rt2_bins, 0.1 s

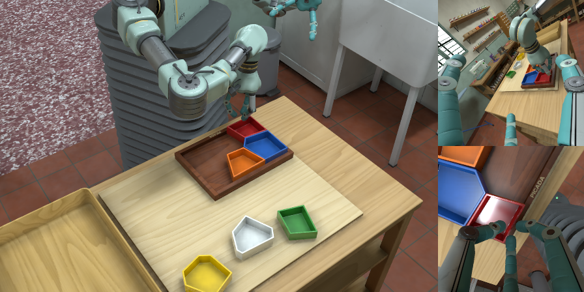R 381 -176 87, -2 -17 -99, -87 48 -7, 19, tips 0 -18 147, 15 9 146, -15 9 146. L 439 94 295, 11 -99 -7, -99 -10 -11, 142, tips 0 82 147, 71 -41 147, -71 -41 147. Base. Camera 858 -1209 1038, -34 64 -69, 88 47 0

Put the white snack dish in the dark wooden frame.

0 140 110 131 131 116 111 219 128 128 128 128 128 128 128 128 128 128 128 128 128 128 128 0 128 128 128 128 128 128 128 128 128 128 128 128
